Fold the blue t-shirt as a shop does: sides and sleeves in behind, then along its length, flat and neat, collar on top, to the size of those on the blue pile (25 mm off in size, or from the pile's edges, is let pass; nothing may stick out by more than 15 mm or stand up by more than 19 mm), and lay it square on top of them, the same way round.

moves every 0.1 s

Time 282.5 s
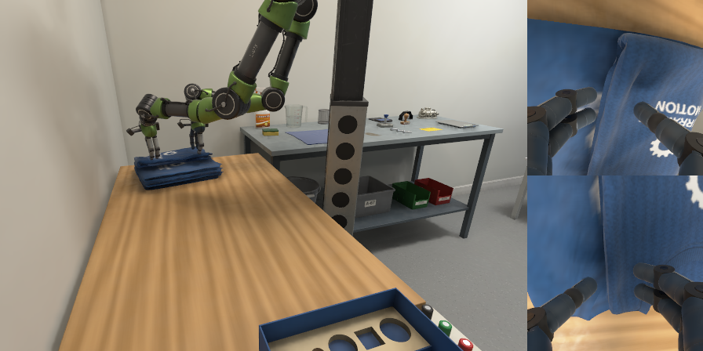C521 R425592578487598516453480586036t500473645i512526646m488526646e510539592 L381592558494598518447482583036t500527645i512474647m488474647e475532503

R500507499500501499500 L500508499498503501500
R500509499500502499500 L500509499498503501500
R501510499 L501509499498503501500
R500510500500502499500 L501510499499503501500
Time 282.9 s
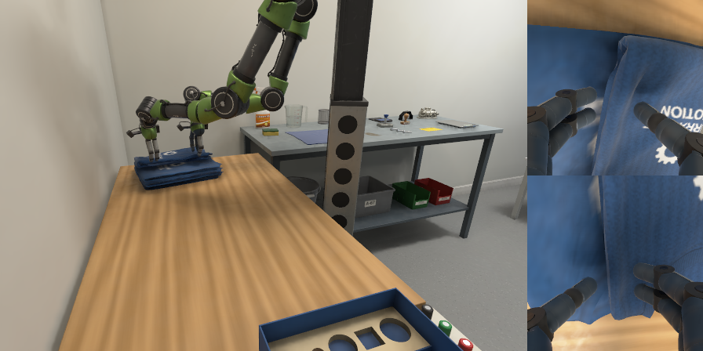C521 R425595578489598516454481587036t500473645i512526646m488526646e509539592 L381595558494599516450483585036t500527645i512474647m488474647e474531503

R500510500 L501510499499503500500
R500510500499502499500 L501510499499503500500
R501510500 L501510499499503501500
R501510500499502499500 L500509499498503501500
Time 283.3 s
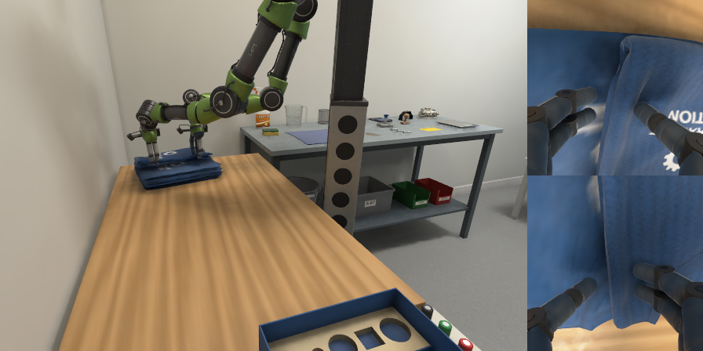C521 R425598578490598516455482587036t500473645i512526646m488526646e509539592 L381598557494599515452484586036t500527645i512474647m488474647e473531503

R501509499 L501508499498503501500
R501508499500501499500 L501507500499503501500
R501507500500501499500 L501507500499503500500
R501506500500501499500 L501506500499503500500
